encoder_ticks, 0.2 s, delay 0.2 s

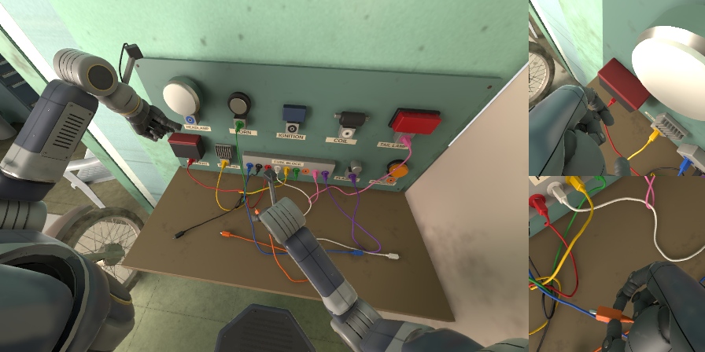R joints -22 18 -28 110 -7 -103 118, 392 70 117, 15 67 -73, 54 -68 -51, 2, tips 18 34 106, 20 57 109, 6 46 61, -10 44 55, -22 43 50. L joints 65 80 -58 91 73 -96 95, 534 333 310, 23 -63 -74, -43 -75 50, 25, tips 16 -19 106, 17 -75 108, 6 -44 74, -10 -40 66, -21 -40 59. Torso joints 637. Base. Camera 110 13 655, 64 9 -76, 15 -99 0
1798,2258,1729,3300,1970,873,3386,2,18,34,106,20,57,109,6,46,61,-10,44,55,-22,43,50,2786,2955,1390,3080,2873,961,3135,25,16,-19,106,17,-75,108,6,-44,74,-10,-40,66,-21,-40,59,637,0,0,2048

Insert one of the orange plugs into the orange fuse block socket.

1942,2259,1927,3297,2240,886,3356,0,20,51,95,23,39,96,6,46,62,-10,43,56,-22,42,51,2787,2955,1390,3081,2873,960,3134,25,16,-19,106,16,-75,108,6,-43,74,-10,-40,65,-21,-40,59,637,0,0,2048
